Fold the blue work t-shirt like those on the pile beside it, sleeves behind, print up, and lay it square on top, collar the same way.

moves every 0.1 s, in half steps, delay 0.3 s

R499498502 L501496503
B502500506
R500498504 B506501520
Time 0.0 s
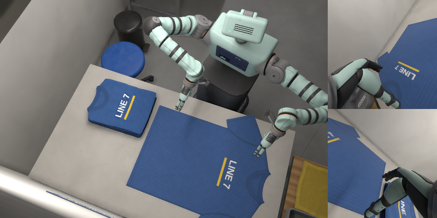C567 R518831402500600500443500418080t513490603i518589604m503590605e479768472 L605822342500600500557500582080t513510603i518411604m503411605e687802380

B511502538
B515503552
B518504558
B517504556
R501496503 B514503546
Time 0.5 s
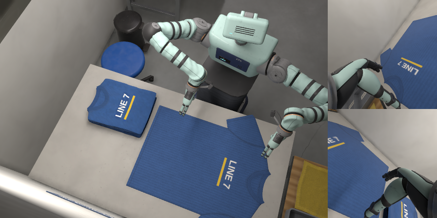C567 R525831391500600500452500412080t513490603i518589604m503590605e479768456 L619822340500600500548500588080t513510603i518411604m503411605e695803386

B509502531
hold
L498494510
hold
hold
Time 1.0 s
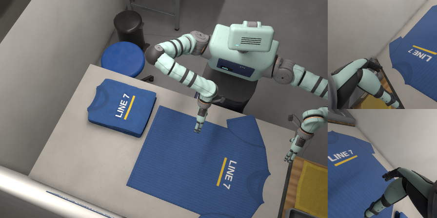C567 R538831374500600501465500406080t513490603i518589604m503590605e483768433 L638822337500600500535500594080t513510603i518411604m503411605e707802395

hold
hold
hold
hold
hold
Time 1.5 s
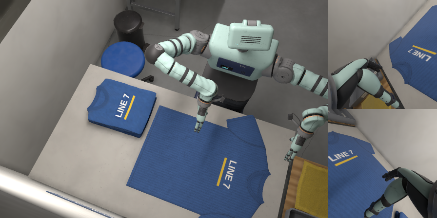C567 R538831375500600500465500406080t513490603i518589604m503590605e483768434 L637822338500600500535500594080t513510603i518411604m503411605e706803395

R500498504501500498500
R506502505502502492500
R515506509505504485500
R525510516508508473500e492514498
R536512522512512459500e488516503
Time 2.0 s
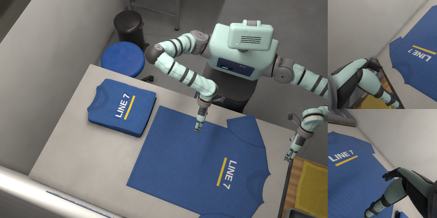C567 R538831375503600501464502407080t513490603i518589604m503590605e482768434 L637822338500600500535500594080t513510603i518411604m503411605e706802395

R549512528518516449500e484524501
R558504532523520438500e479532503
R566492533529528425500e475538506
R572478534535536417500e472544507
R572460530543542410500e471546511
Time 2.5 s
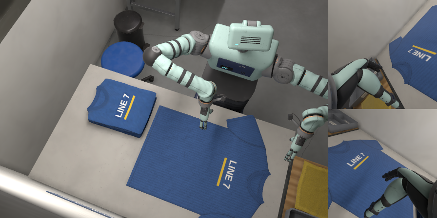C567 R551834381542590512459531414080t513490603i518589604m503590605e479774434 L637822338500600500535500594080t513510603i518411604m503411605e706802395

R566438520551550400500e473546516
R552418507561556394500e466554520
R529402489570562389500e467556524
R500394471578566386500e469556528
R469394454586568384500e469554532
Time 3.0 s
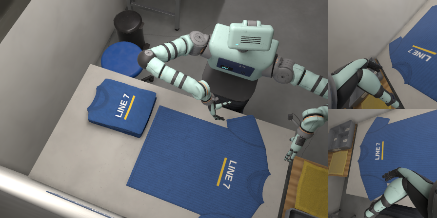C567 R572819387598519504485589457080t513490603i518589604m503590605e471785437 L637822338500600500535500594080t513510603i518411604m503411605e706802395

R434406438592568380500e473556534
R402428427596568377500
R373458427596568375500
R356494434596566377500
R346526447592566380500
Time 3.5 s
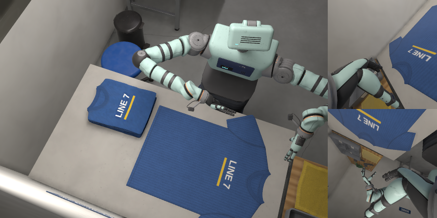C567 R559792370552454428575565513080t513490603i518589604m503590605e463797447 L637822338500600500535500594080t513510603i518411604m503411605e706802395

R345556467587568382500e486540544
R354580491580568387500e488540545
R370596514575568396500e487530547
R386602535569568404500e490524544
R406602553564566415500e494516541
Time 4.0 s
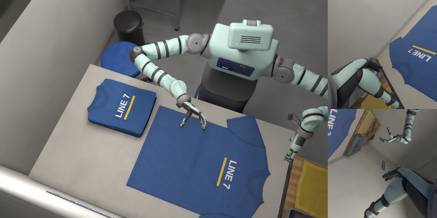C567 R516804357473524407586463466080t513490603i518589604m503590605e458807460 L637822338500600500535500594080t513510603i518411604m503411605e706802395

R425594564559564426500e496510538
R442584572554562437500e495508533
R456574574548556450500e498506528
R469562571542548458500e500506524
R476546566536542466500e500506520
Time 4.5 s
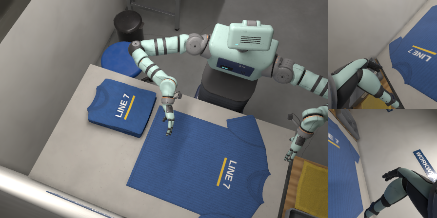C567 R492833372477589460511461409080t513490603i518589604m503590605e457811472 L637822338500600500535500594080t513510603i518411604m503411605e706802395

R483536559532536475500e500504513
R489524548524526482500e502500510
R494514537517518488500e501500507
R498510523512512493500
R498502510
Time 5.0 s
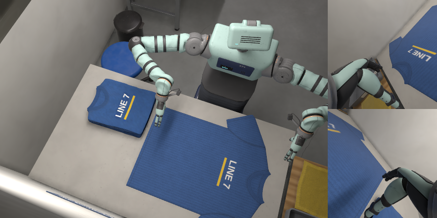C567 R487846389497600495470494405080t513490603i518589604m503590605e456811478 L637822338500600500535500594080t513510603i518411604m503411605e706802395

hold
hold
R501496503
hold
hold
R501494503
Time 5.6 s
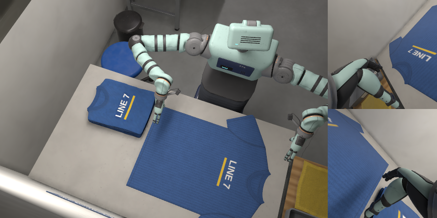C567 R487848393500600500465500406080t513490603i518589604m503590605e456811479 L637822338500600500535500594080t513510603i518411604m503411605e706802395

hold
hold
R498498504t500501500i500499500m500499500 L496508503t500499500i500501500m500501500
Rt500506501i500494501m500493500 L491518505t500494501i500506501m500507500
R496502505t500511501i500489501m500488500 L486530507t500489501i500512501m500512500
R493506506t500508501i500493501m500488500 L481542507t500492501i500507501m500512500
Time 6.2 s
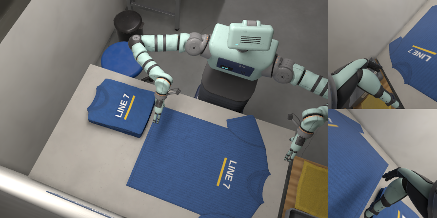C567 R487847393500600500465500406080t513490603i518589604m503590605e456810479 L637822338500600500535500594080t513510603i518411604m503411605e706803395

R493512506t500506500i500495500m500495500 L480552506t500494500i500505500m500505500
R493518506t500501500i500499500m500501500 L477560507t500499500i500499500m500499500e492550485
R493522506t500510501i500494501m500498500 L477564507t500490501i500506501m500502500e486556482
R494526504t500502500i500499500 L480566506t500498500i500501500
R494532504500502500500t500506500i500497500m500498500 L482568505t500494500i500503500m500502500
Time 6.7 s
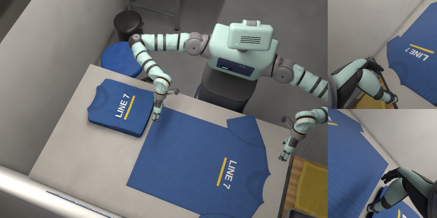C567 R485850393500600500465500406066t513500605i518579606m503578605e456811481 L632834339500600500535500594065t513500605i518421606m504422605e705811392

R494532504t501515499i500491500m500495500 L484566506t501484499i500509500m500505500
R496534505t500499500i500502500m500499500 L487566505t500502500i500501500m500501500
R497536505i500502500 L490566506e489558504
R496542505t499491500i500504499 L493568506m500498500e489560508
R496548503m500501500 L494568504i500498499e490556511
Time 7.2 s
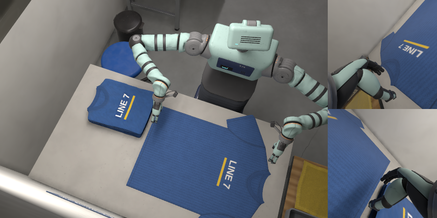C567 R483859394500600500464500407049t513511605i518572606m503575605e457815483 L626853340500600500535500594049t513488605i518428606m504426605e702824390

R498548504 L496560503e490548513
R498544504 L498550504
R498536504 L498536504
R501526503 L499524502
L501512503
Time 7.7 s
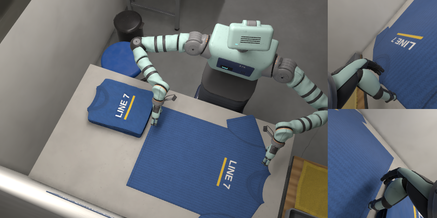C567 R482872395500600500464500407059t513504605i518575605m503575605e458823484 L624872340500600500535500594059t513497605i518425605m504424605e700838394

R502500501
hold
hold
hold
R499498502
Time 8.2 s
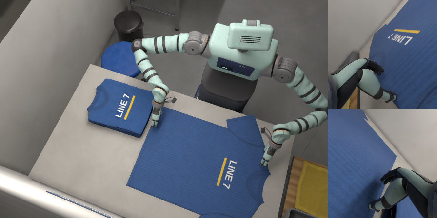C567 R482877395500600500464500407059t513503605i518575605m503575605e458826484 L624877341500600500535500594060t513497605i518425605m504424605e700840395

L502496501
L502494501
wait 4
R501500503 L501500503
L501504503
R502500501 L501504503
R502500501 L502504501
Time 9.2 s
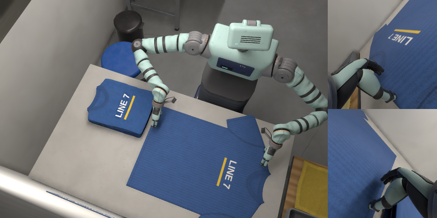C567 R482877395500600500464500407059t513503605i518575605m503575605e458826484 L624876341500600500535500594060t513497605i518425605m504424605e700840395

R499500502 L500504500
R499500502 L499504502
R501502503
hold
R501500503 L501500503
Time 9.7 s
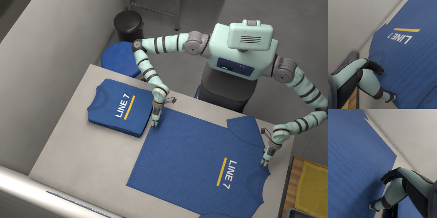C567 R482878395500600500464500407059t513503605i518575605m503575605e458827484 L624878341500600500535500594060t513497605i518425605m504424605e700841395

L501502503
R500500500 L502502501
R500500500 L502504501
R501500503 L501504503
R501500503 L501502503
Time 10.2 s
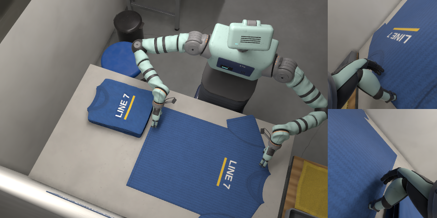C567 R482879395500600500464500407059t513503605i518575605m503575605e458827484 L624879341500600500535500594060t513497605i518425605m504424605e700842396

L499502502
R502500501 L499502502
L502502501
R499500502i500498500 Li500501500
R499500502t500506500i500495500m500498500 Lt500495500i500506500m500502500
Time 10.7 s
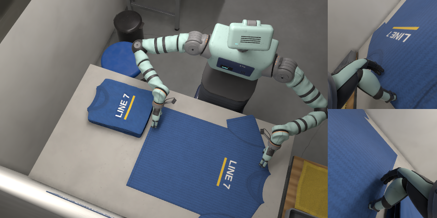C567 R482880395500600500464500407059t513503605i518575605m503575605e459828484 L624881341500600500535500594060t513497605i518425605m504424605e699843396

R501500503t500501500i500498500 L499500502t500500499i500502500
Rt500504500i500496500m500498500 L499502502t500497500i500504500
R502500501t500499500i500501500 L502502501t500487499i500510499m500506499
R502502501 L502502501t501482499i500513499m500508499
R501502503 Lt500488500i500509500
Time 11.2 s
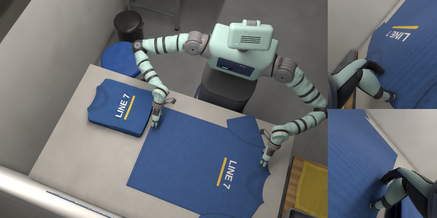C567 R482880395500600500464500407054t513506605i518572605m504574605e459828484 L624882341500600500535500594055t513495605i518428605m504426605e699843396

L501502503t500494499i500505500m500507500
R500500500i500501500 Li500503500m500506500
L502502501t500500499
R502500501i500498500 Lt500501500i500501500m500502500
R502500501t500508500i500493500m500497500 Lt500505501i500495501m500498501
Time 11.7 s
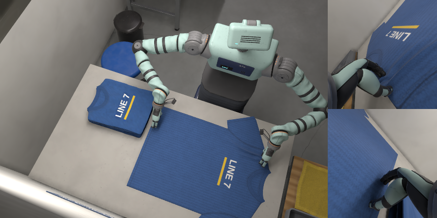C567 R482881395500600500464500407055t513506605i518573605m504573605e459829484 L624882341500600500535500594032t513482604i518440605m504434604e699844396

R502500501t501517498i500487499m500494499 Lt499510501i500489501m500493501
Rt501522497i500485499m500492499 Lt499511501i500487501m500492501
R501500503t501516497i500488499m500491499 Lt499510500i500488500m500493500
R499502502t500507499m500492500 Lt500508500i500490500m500495500
Rt500500501m500493500
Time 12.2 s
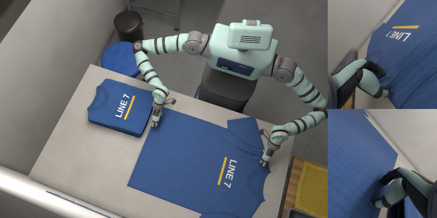C567 R482882395500600500464500407039t513515604i518565605m504570605e459830484 L624882341500600500535500594039t513487604i518436605m504433605e699844396

Rt499497501 Li500494500
hold
R502502501t499497501i500500501m500497501 Lt500501500i500498500m500499501
Rt500497501m500498501 Lt500493500i500504500m500502500
Rt500497501 Lt501486499i500509500m500504500
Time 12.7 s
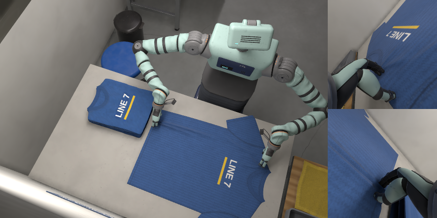C567 R482882395500600500464500407021t513524603i518555604m504560604e459830484 L624882341500600500535500594056t513495605i518426605m504426605e699844397

Rm500498500 Lt501480498i500513499m500506499
L500504500t501485498m500506500
Rt500498500i500501500m500499500 Li500508499m500506500
Rt500493501i500507501m500504501 L501502503t500498500m500505500
Rt500489501i500513501m500510501 Lt499501501i500503500m500504500
Rt500488500i500514500m500511500 Lt499503501
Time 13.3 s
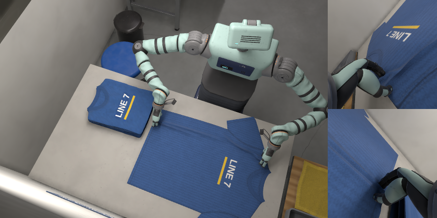C567 R482882394500600500464500407021t513522604i518555605m504558605e459830484 L624882341500600500535501594030t514478603i518437605m504432604e699844396

R499502502t500488500i500513500m500511500 L501504503m500502501
R499502502t500491500i500510500m500508500 Lt499503501
Rt500493500i500508500 Lt499503501i500500501
L501506503
Rt500502500i500501500m500501500 Lt499503500
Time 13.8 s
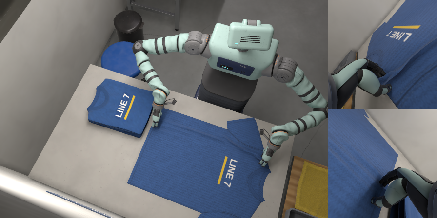C567 R482882395500600500464500407046t513510604i518568605m504569605e459830484 L624882341500600499535501594026t514477603i518439605m504437605e699844397

Rt500513499i500492500m500497500 Lt499506500i500497500m500498500
Rt501525496i500483498m500492499 L501506503t500509500i500494500m500496500
Rt503534491i500477496m500488498 Lt500509501i500493500m500495500
Rt502526492i500482496m500489498 L502504501t500509501i500493501m500495501
R500502500t501510498i500491499m500493500 Lt500508501i500493501
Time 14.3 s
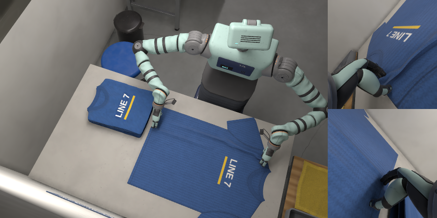C567 R482882395500600500464500407045t513513604i518569605m504571605e459830484 L624882341500600499535501594030t513481604i517439605m504437605e699844397

Rt499498503i500498501 Lm500497500
R501500503t499495503i500500501 Lt500505500i501496500m499497501
R501502503t499495502m500498501
Rt499496502i500500501 L500504500
Rt499496502i500501501m500499501 Lt500499500i500500499m501500500
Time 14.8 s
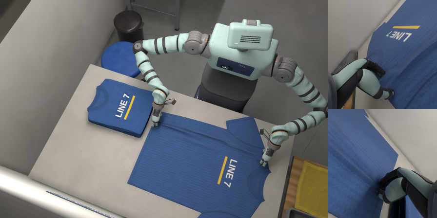C567 R482883395500600500464500407009t514534601i518553604m504559604e459830484 L624882341500600500535501594045t513490605i517432606m504432605e699844397

R502504501t499491502i500506501m500503501 Lt500487499i500508499m500504499
Rt500485502i500511501m500506501 Lt501474496i499515498m500508499
Rt500484501i500512501m500508501 Lt503466491i499521496m500511498
R499504502t500484501i500511501m500507501 Lt502475492m500510498
R499504502t500487500i500509500m500506500 Lt500492498i500508499m500507500
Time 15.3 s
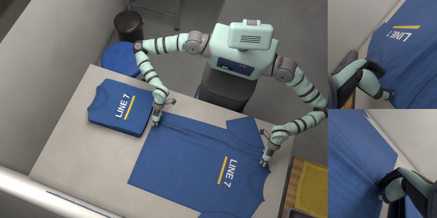C567 R482882395500600500464500407019t513526604i518556605m504559605e459830484 L624882341500600500535500594034t513483604i518438605m503434604e699844396

Rt500490500i500508500 Lt499503502i500503500
Rt500493500m500504501 Lt499505503i500500501m500501501
R499502502t500501500i500502500m500502500 Lt499505502i500499501m500500501
Rt501514499i500493500m500497500 Lt499509502i500494501m500497501
Rt502527495i500484498m500492499 Lt499514502i501490501m500494501
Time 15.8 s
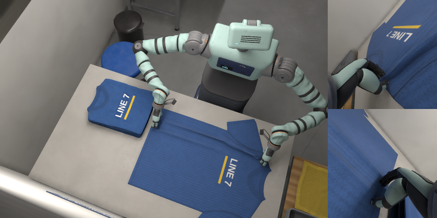C567 R482882395500600500464500407045t513510604i518567605m504567605e459830484 L624883341500600500535500594009t514468602i517449603m503444604e699844396

R501504503t503536489i500477495m500488498 Lt499514502i501488501m500493501
Rt502526491m500490498 Lt499513501i501489501m500493501
Rt501509497i500492498m500493499 Lt500511501i500492501m500494501
Rt500499502i499497500m500498501 Lt500509501i500494501
R502502501t499497503i499499501 Lt500507501i500495501
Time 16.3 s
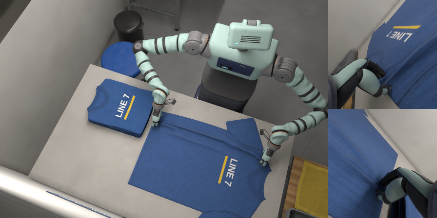C567 R482883395500600500464500407005t514537599i518552603m504557603e459830484 L624882341500600500535500594030t513481604i518439604m503438605e699844396

Rt499495503i500500501
Rm500500501
Rt500496501i500501501 L502502501t500498500i500499500
Rt500492501i500505501m500503501 Lt501485498i500508499m500504500
Rt499487502i500509501m500506501 Lt502472493i499517496m500509498
R499502502t499487502i500510501 Lt504464487i499523493m500512496
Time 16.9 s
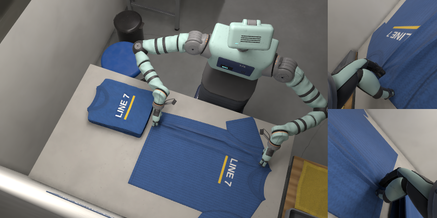C567 R482883395500600500464500407008t513532602i518551604m504555604e459830484 L624882341500600500535500594042t512489605i518434605m503434605e699844396

Rt499487501i500510501m500506501 Lt503475490i500517495m500511497
Rt500489501i500508501m500505501 Lt501493498i500507499m500506500
Rt500491501 L499500502t500500501i500503500m500501501
Rt500493501i501505501m499503501 Lt499502502i500502500m500500501
L499502502t499503502i500501501m500500501
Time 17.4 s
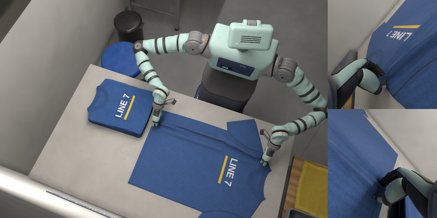C567 R482882394500600500464500407028t512520604i517560605m504561604e459830484 L625883341500600500535500594005t514464599i518448603m504445602e699844397

R499502502t500497500 Lt499504502i500500501
Rt501504499i500499500m500500501 L499504502t499504502i500499501
Rt501511498i500495499m500497499 Lm500500501
Rt501518497i499491498m500495499 Lt499504501i500498501
Rt501519496i499489498m500494499 L501502503
R502502501t502520494i499487497m500493499 Lt499505501i500497501m500499501
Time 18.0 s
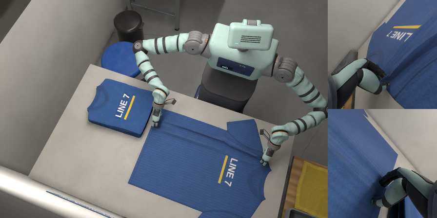C567 R482882395500600500464500407036t513515604i518563605m503563605e459830484 L624883341500600500535501594009t514469603i517449604m504446604e699844397

Rt501512496i500491498m500494499 Lt500506501i500495501m500497501
Rt500503500i500496500 Lt500508501i501492501m500495501
R501502503t500498502i500499501m500499501 Lt500509501m500495501
Rt499497502i500500501 Lt500508501i501493501m500495501
Rt499497502 L500502500t500507501i500494501m500496501
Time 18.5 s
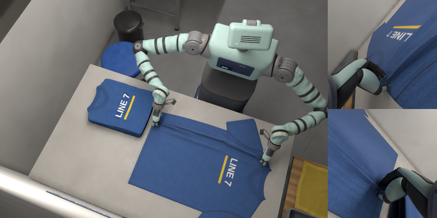C567 R482883395500600500464500407006t514535600i517552603m503555603e459830484 L624882341500600500535500594014t513473603i517448604m503445605e699844397

Rt499497501 Lt500506501i500494501m500496501
Rt500497501i501501501
Rt500497501m500500501 Lt500497500i500501500m500501500
Rt500494501i500503501m500501501 Lt500490498i500505499m500503499
Rt499492501i500505501m500503501 Lt501483496i500510498m500506499
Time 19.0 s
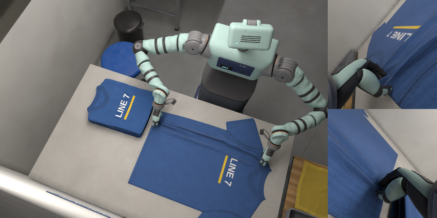C567 R482882395500600500464500407010t513531603i517551604m503554604e459830484 L624882341500600500535500594029t513482605i518440605m504440605e699844396

Rt499492501i500506501 Lt502481495i500511497m500506498
R499502502t499492501i500507501m500504501 Lt501489497
Ri500507501 L499502502t500497500i500502500m500502500
Rt500494501m500503501 Lt499502501i500500501m500500501
Ri501505501 L501502503t499503501i500499501
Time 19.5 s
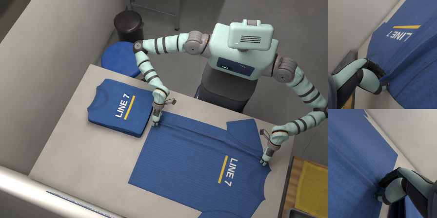C567 R482882395500600500464500407019t513524604i517555605m503556605e459830484 L624883341500600500535500594006t514466601i518449603m504446603e699844396

L501504503t499503501m500500501
Lt500503501i500498501
R502502501t500504500i500498500m500499500 Lt500503501
Rt501512497i500493498m500496499 Lt500505501i500497501m500500501
Rt502520495i499488497m500494498 L499504502t500506502i500496501m500499501
Rt502519494i499488496m500493498 Lt499506501
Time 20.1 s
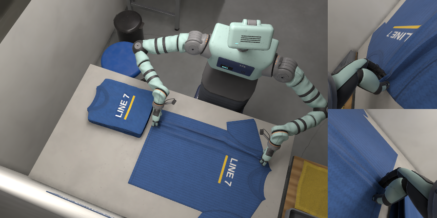C567 R482882395500600500464500407026t512520605i518558606m503558605e459830484 L624883341500600499535501594010t513470603i518449604m504446604e699844397

Rt502520492i499487496m500492498 L501502503t500502501i500498501
R499500502t502515494 Lt500497499i500501500m500501500
Rt502512495i500490497m500496499 Lt501492498i500504499m500502499
R499502502t501509497i500492498m500498500 Lt501491498i500505499m500503499
Rt501505499i500494499 Lt500494498i500503499
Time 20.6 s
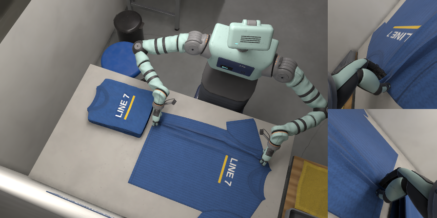C567 R482883395500600500464500407003t513534602i517550604m503550603e459830484 L624882341500600500535500594014t513473604i518447605m504445605e699844396

Rt500502500i500497500m500500501 Lt500497499
Lt500492497i500506498m500503499
Rt500501500 Lt501487495i499509497m500505499
Rt501510497i500493498m500497500 Lt502479490i499514494m500507497
Rt503520491i499486494m500493497 L499504502t503475487i499517493m500508497
Rt504528485i499480491m501490496 Lt503475486i499518492m500508496
Ri499480490 L502502501t503475486
R502502501t504528485 Lt502474486i497518492m501509497
